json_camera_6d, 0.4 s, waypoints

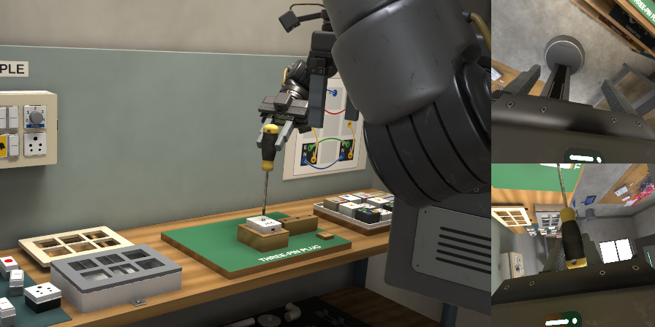R 53 -44 1293, -39 73 -56, 89 16 -42, 32. L 133 -71 890, -7 97 22, 56 -14 81, 110. Camera 1344, 7 -97 -22
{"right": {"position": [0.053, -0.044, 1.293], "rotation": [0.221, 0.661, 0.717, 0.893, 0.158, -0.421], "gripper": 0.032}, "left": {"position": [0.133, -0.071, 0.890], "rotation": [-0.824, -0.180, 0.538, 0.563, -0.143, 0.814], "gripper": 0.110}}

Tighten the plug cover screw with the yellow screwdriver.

{"right": {"position": [0.052, -0.034, 1.297], "rotation": [0.221, 0.662, 0.717, 0.893, 0.158, -0.421], "gripper": 0.000}, "left": {"position": [0.133, -0.071, 0.890], "rotation": [-0.823, -0.180, 0.539, 0.564, -0.143, 0.813], "gripper": 0.110}}
